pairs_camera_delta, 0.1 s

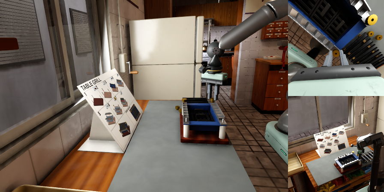R 336 6 917, 5 96 28, -64 -19 75, 22. Base. Camera 410, -5 -96 -29

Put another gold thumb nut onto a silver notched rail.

position x=+1 y=+1 z=+0 rotation rx=+1.4 ry=+25.4 rz=+7.1 grip=-10 | base forward=+0 left=+0 turn_left=+0.0
